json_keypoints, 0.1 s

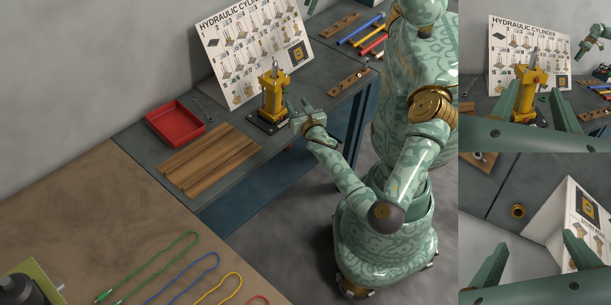R 369 -628 185, 27 10 -96, -12 99 7, 77. L 434 52 235, 35 -93 -3, -94 -35 0, 44. Base. Camera 515 1242 1271, 8 -68 -73, -100 -8 -4
{"right": {"points": [336.4, -639.5, 300.3, 374.3, -676.2, 182.1, 363.1, -579.9, 188.5]}, "left": {"points": [391.5, 164.0, 239.1, 404.0, 40.5, 235.1, 463.7, 63.1, 235.1]}, "base": [0.0, 0.0, 0.000]}

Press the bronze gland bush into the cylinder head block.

{"right": {"points": [339.5, -670.7, 248.7, 384.7, -689.6, 134.5, 371.0, -627.0, 136.8]}, "left": {"points": [391.6, 164.0, 239.2, 404.1, 40.5, 235.2, 463.9, 63.1, 235.3]}, "base": [0.0, 0.1, 0.000]}
